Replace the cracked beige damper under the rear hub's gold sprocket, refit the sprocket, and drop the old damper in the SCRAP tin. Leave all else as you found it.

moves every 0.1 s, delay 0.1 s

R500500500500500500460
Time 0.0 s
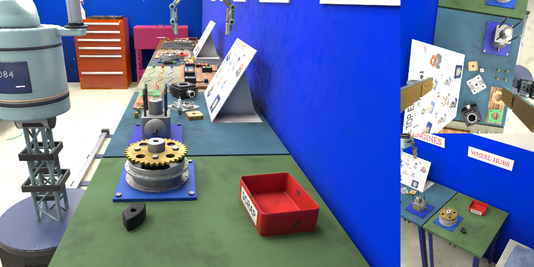C522 R500529567500600500400500492176e426353571

R499501496500499500460
R497503488500497500460
R495505476500495500460
R493507463500493500460
R491509453500492500460
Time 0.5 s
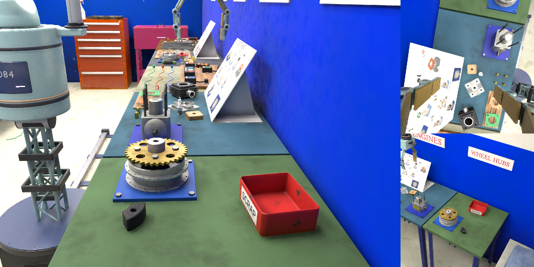C522 R499531560500600500401500487138e426353568

R489511448500492500460
R489511447499492500460
R489511445499492500460
R489511445499492500471
R489511445498493500500
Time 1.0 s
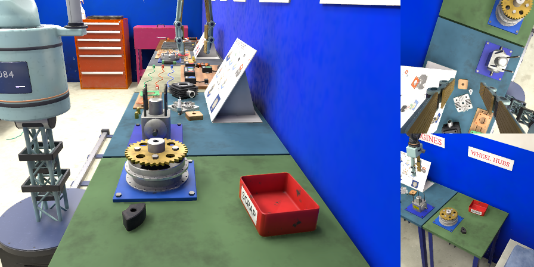C522 R493536533500600501404501472065e426356551

R489511446498493500500
R489511447498492500500
R489511446498492500500
R489511446498492500500
R489512446498492500500
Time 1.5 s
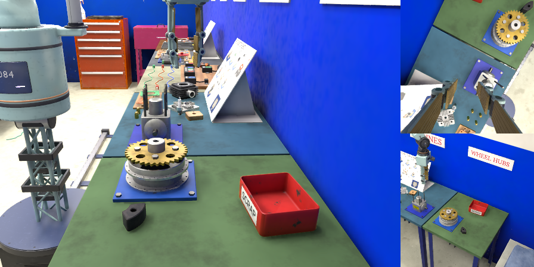C522 R488542505500600502409501458058e426360533

R489512445498492500500
R489511445498492500500
R489512446498493500500
R490512446498493500500
R489512446498492500500
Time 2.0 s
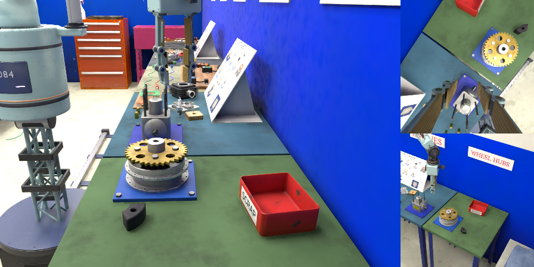C522 R483548479500600502415501447058e424367514

R489512446498492500500
R489513446498492500500
R490514446498492500500
R490514447498493500500
R491513453498493500500
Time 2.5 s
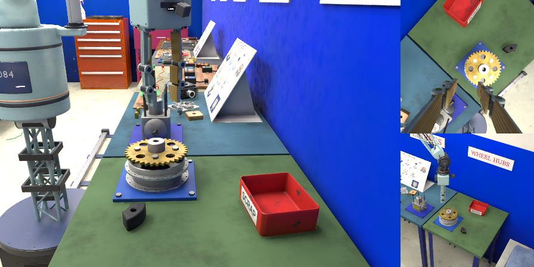C522 R477555448500600502425501434058e421377496

R492512460498492500500
R495510471497493500500
R497508482497494500500
R499505492
R500501497
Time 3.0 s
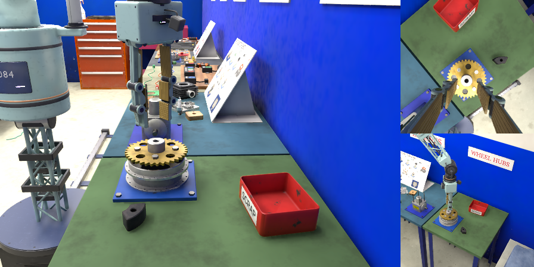C522 R474560432500600501433501425058e419385484

R500500500499500500500
hold
hold
R502504502
R502510504
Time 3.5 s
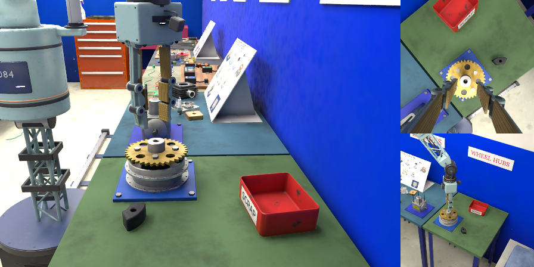C522 R474561431500600500434500425058e419386484

R502519504
R501524502
R500526501500499499500
R500526500
R499521500
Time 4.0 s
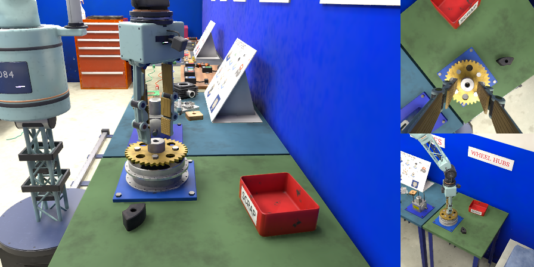C522 R475572433500600500435500424058e423392482

R500516500
R500508500
hold
hold
R500500500500500500460
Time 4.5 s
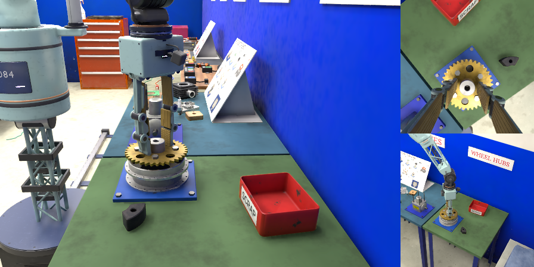C522 R475577433500600500435500424058e425396480

R500500500500500500460
R500500500500500500460
R500499500500500500460
R500500500500500500460
R500500500500500500490
R500500500500500500490
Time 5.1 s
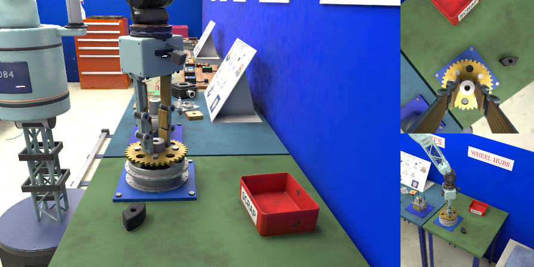C522 R474577433500600500435500424041e425396480

R500500500500500500490
hold
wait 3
R500494500
R500488500
R500481500
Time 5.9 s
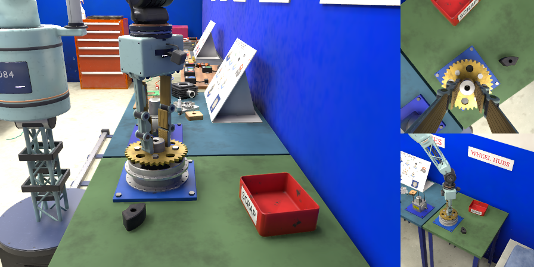C522 R474577433500600500435500424040e425396480

R500476500
R502467501
R506461501
R515467503
R524478505
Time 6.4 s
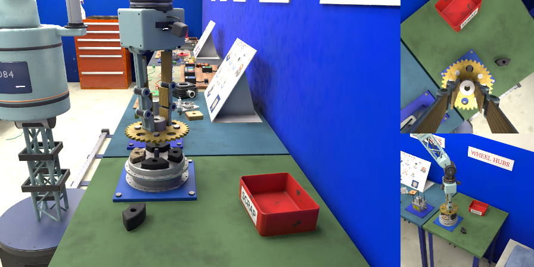C522 R476562433501600500435500424040e421387484

R536493507
R544503510
R548514510
R548521510
R546525510
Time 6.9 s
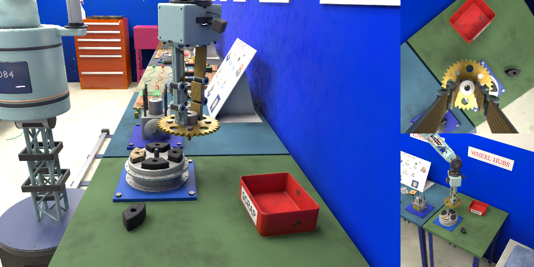C522 R497562438498600501435499424040e431393489

R544528510
R541532509
R536536507
R527538505
R518536504
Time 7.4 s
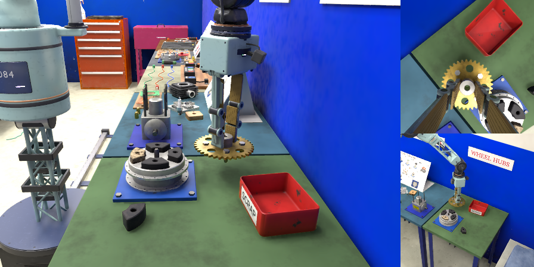C522 R518580442498600501435499424040e446413491

R509529502
R503521501
R500512499
R499508499500500500513
R500504500
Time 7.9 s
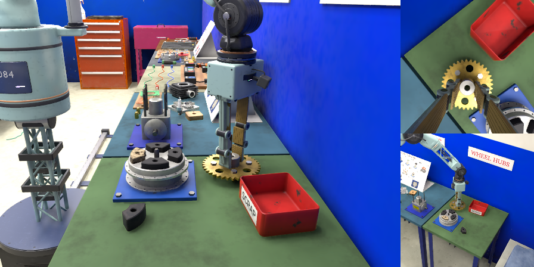C522 R521592443500600500435500424040e451425491

hold
hold
hold
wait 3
R500493500
R499485500500501500500
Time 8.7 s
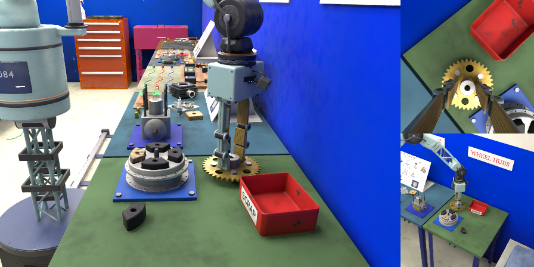C522 R521593443500600500435500424054e451426490

R497474499500502499500
R493468499500505500488
R483467497500509500500
R472471495500513501500
R460480492501515501500
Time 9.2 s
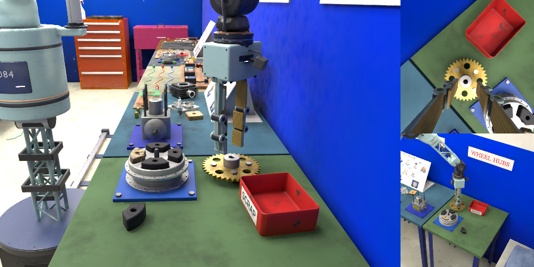C522 R518580443501600499429500429049e447414492

R454487491501516501500
R449494491501516501500
R448497491501516501500
R449498490501515501500
R449499490501515502500
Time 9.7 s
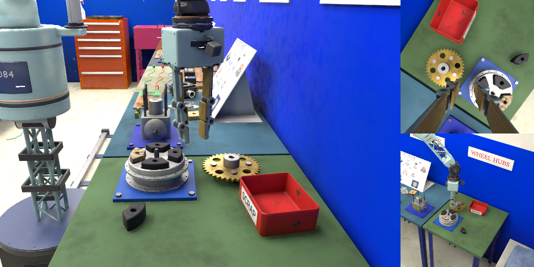C522 R494573438502600499412501452042e433399487

R450499491501515502500
R452501492501515502500
R459502493500516502500
R468503494500515502500
R479505496500513502500
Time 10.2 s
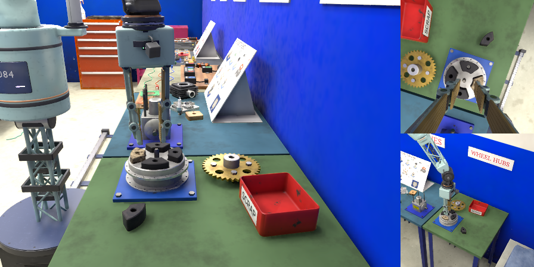C522 R469573433502600500402501479042e421391480

R488506497500510501500
R495504499
hold
R500500500500500501500
hold
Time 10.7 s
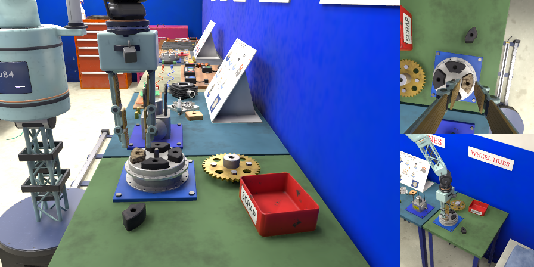C522 R463575432501600500400501493042e418391478

hold
R501505500
R501510500
R500515500
R500515500
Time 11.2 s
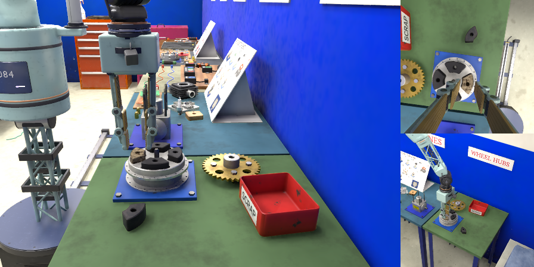C522 R463577432500600500400500493042e419393477

R500512500
R500508500500500500500
R500504500
hold
hold
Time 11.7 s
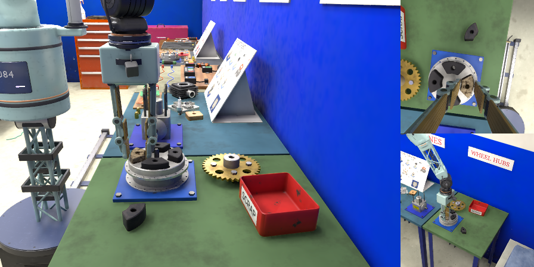C522 R463582432500600500400500493042e421396476

R500501501500500500460
R500501501500500500460
R500501500500500500460
hold
hold
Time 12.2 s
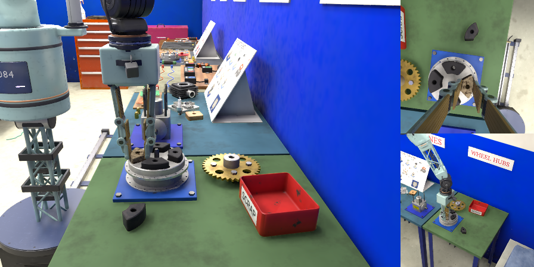C522 R463582432500600500400500493033e421396476

hold
hold
hold
R500494500
R500487500
R500478500
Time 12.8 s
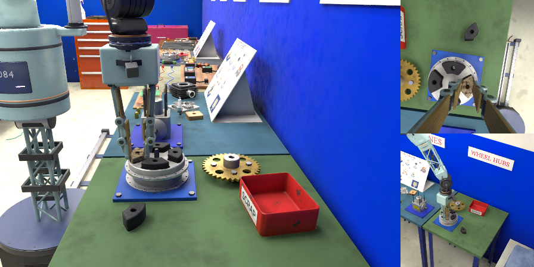C522 R463582432500600500400500493031e421396476

R501473500
R503465497500501501500
R505462493501503501500
R511469484501506501500
R517482476501509500500
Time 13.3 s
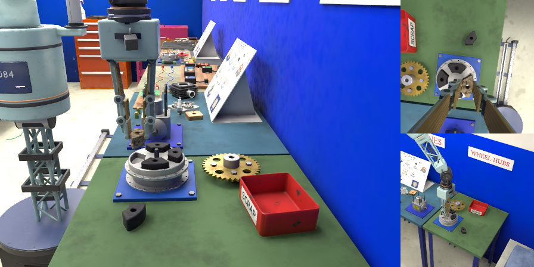C522 R464567431500600499400500495031e416386480

R525501466500511500500
R528513460499511500500
R531522456499511499500
R532525455498511498500
R530528456498511498500
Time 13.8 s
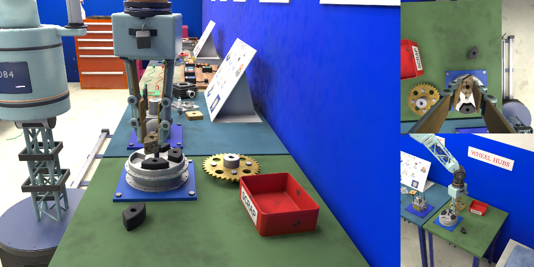C522 R477567414498600502401498513031e421399473

R528533460497511498500
R522541469497511498500
R515546478497511498500
R508542487497510498500
R504533494497508498500
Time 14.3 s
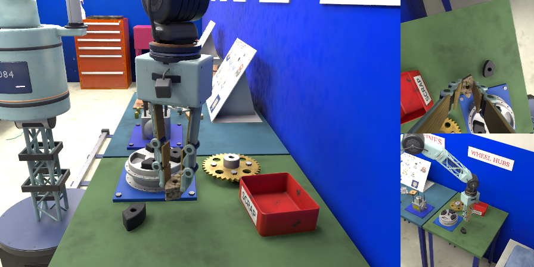C522 R490585396498600502405497533031e428427463

R501522498
R500514500499502499514
R500506501
R500502500
hold
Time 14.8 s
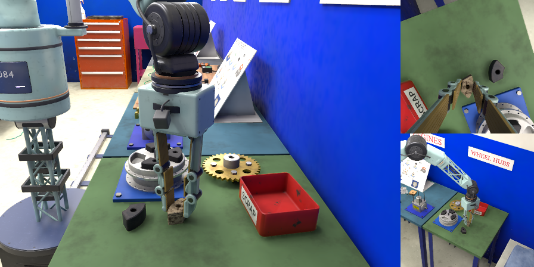C522 R491595394500600500408500540042e430435461

hold
hold
R500493500
R499486500
R497477500
